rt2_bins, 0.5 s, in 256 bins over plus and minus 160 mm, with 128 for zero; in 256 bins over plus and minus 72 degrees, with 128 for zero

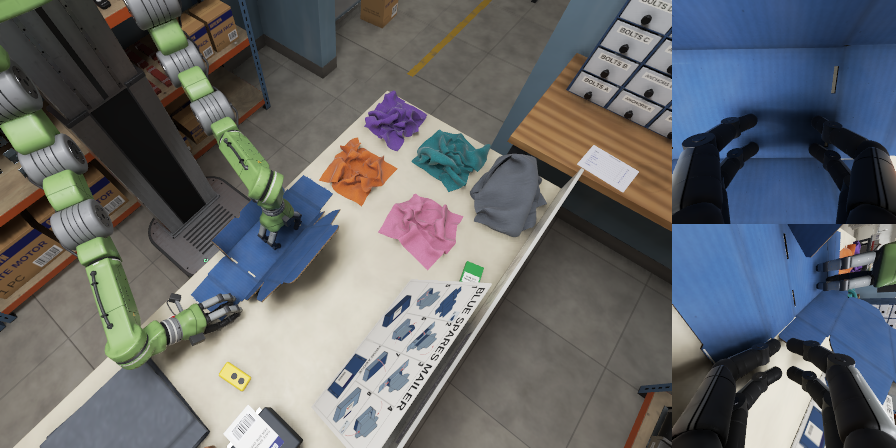R 628 -204 839, 22 80 -57, 16 54 83, 6, tips 18 -11 147, 18 11 147, -18 10 147, -18 -10 147. L 572 46 818, 1 0 -100, 0 100 0, 59, tips 18 38 146, 18 -38 146, -18 -38 147, -18 38 147. Base. Camera 1012 -211 1806, -30 34 -89, 78 63 -2

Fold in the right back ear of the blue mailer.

0 136 159 123 128 128 128 244 128 128 128 128 128 128 128 128 128 128 128 128 128 128 128 128 128 128 129 128 128 128 128 128 128 128 128 128 128 128 128 128 128 128
